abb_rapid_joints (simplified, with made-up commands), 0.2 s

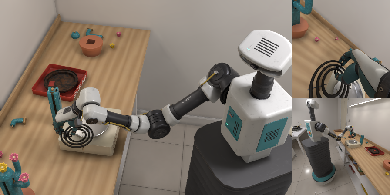R joints 47 8 81 -10 -91 22, 628 -337 143, 2 -1 -100, 87 -49 3, 36, tips 16 20 124, 24 72 125, 5 72 125, -10 42 56, -22 42 51. Torso joints 341. Base. Camera 709 669 1282, -28 -66 -70, -93 37 3
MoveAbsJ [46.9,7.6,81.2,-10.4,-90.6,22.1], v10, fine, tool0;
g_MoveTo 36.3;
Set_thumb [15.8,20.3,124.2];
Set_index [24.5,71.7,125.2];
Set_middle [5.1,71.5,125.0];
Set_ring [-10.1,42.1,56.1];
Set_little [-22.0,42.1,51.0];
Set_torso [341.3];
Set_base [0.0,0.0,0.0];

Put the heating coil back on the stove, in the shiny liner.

MoveAbsJ [42.9,15.0,88.1,-3.2,-94.3,22.1], v300, fine, tool0;
g_MoveTo 21.4;
Set_thumb [21.7,69.7,101.0];
Set_index [20.8,44.9,116.1];
Set_middle [5.2,46.7,114.0];
Set_ring [-10.6,41.7,56.7];
Set_little [-21.5,41.7,51.3];
Set_base [0.1,-0.1,0.0];
